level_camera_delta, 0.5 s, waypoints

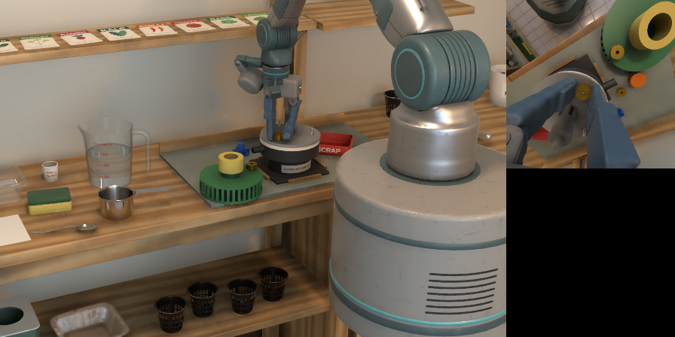R 62 748 1893, 0 100 0, -95 0 32, 23. Base. Camera 867, 1 41 91, 100 -2 0

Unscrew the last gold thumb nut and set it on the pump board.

R499499495500451500495 B500500500
